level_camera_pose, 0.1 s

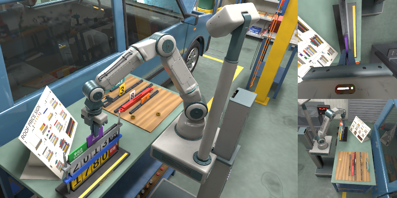R -168 804 874, 0 100 0, 84 0 -55, 5. Base. Camera 1905, 5 56 82, 100 -9 0
R458701469500600500584500445005 B500500500

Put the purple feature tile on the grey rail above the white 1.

R458702469500600500583500445006
